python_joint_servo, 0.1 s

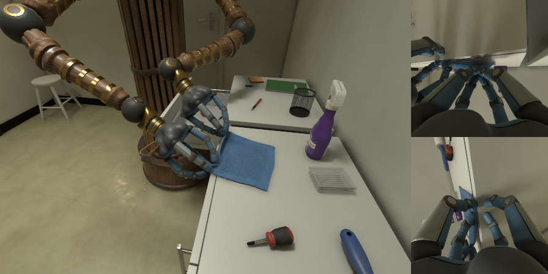R joints 60 69 -121 89 -34 -11 -29, 830 -262 801, 78 42 -45, -62 47 -63, 31, tips 0 -24 179, 27 0 179, 1 26 179, -26 0 179. L joints -2 57 -93 80 3 -95 58, 750 -148 843, 79 24 -56, -58 56 -58, 0, tips 0 8 180, 9 -1 182, -1 -12 180, -12 -5 178. Torso joints 353. Camera 1188 -504 1223, -67 45 -59, 56 83 -1
right.servo_j([1.054, 1.205, -2.115, 1.550, -0.593, -0.194, -0.510])
right.gripper.move(0.031)
right.move_thumb(0.000, -0.024, 0.179)
right.move_index(0.027, 0.000, 0.179)
right.move_middle(0.001, 0.026, 0.179)
right.move_ring(-0.026, 0.000, 0.179)
left.servo_j([-0.029, 0.989, -1.619, 1.397, 0.047, -1.656, 1.014])
left.gripper.move(0.000)
left.move_thumb(0.000, 0.008, 0.180)
left.move_index(0.009, -0.001, 0.182)
left.move_middle(-0.001, -0.012, 0.180)
left.move_ring(-0.012, -0.005, 0.178)
torso.move(0.353)

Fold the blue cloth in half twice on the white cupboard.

right.servo_j([1.054, 1.204, -2.115, 1.550, -0.594, -0.193, -0.511])
right.gripper.move(0.021)
right.move_thumb(0.000, -0.019, 0.179)
right.move_index(0.022, 0.000, 0.179)
right.move_middle(0.000, 0.020, 0.179)
right.move_ring(-0.020, 0.000, 0.179)
left.move_thumb(0.000, -0.027, 0.154)
left.move_index(-0.040, 0.000, 0.139)
left.move_middle(0.000, 0.034, 0.140)
left.move_ring(0.029, 0.000, 0.144)
